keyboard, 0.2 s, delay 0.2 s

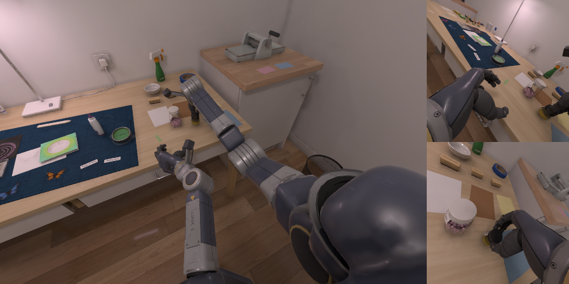R -85 506 655, -2 100 2, 5 -2 100, 28, tips 14 25 124, 25 69 125, 6 68 124, -11 43 56, -22 42 51. L -153 501 442, 1 42 91, 100 0 -1, 61, tips 15 -9 124, 23 -85 125, 6 -85 125, -10 -40 65, -22 -39 60. Camera 566, 0 73 69, 100 0 0

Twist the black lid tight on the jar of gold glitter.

R> f2 x15
